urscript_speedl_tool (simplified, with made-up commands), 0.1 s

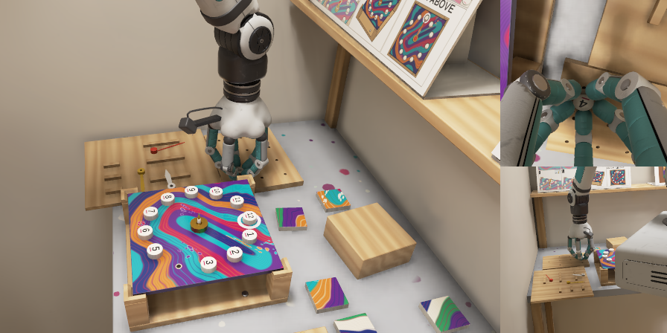R 3 467 627, 0 100 0, 37 0 93, 19, tips 0 -18 145, 16 -5 144, 10 14 145, -10 14 145, -16 -6 145. Base. Camera 510, 3 59 80, 100 -5 0

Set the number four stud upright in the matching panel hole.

speedl(in_tool([-0.003, -0.063, -0.190, 0.00, 0.00, 0.00]), a=5)
rq_move(228)
set_thumb([0.000, 0.000, 0.000])
set_index([0.000, 0.000, 0.000])
set_middle([0.000, 0.000, 0.000])
set_ring([0.000, 0.000, 0.000])
set_little([-0.009, 0.002, 0.000])
set_base([0.000, 0.000, 0.00])
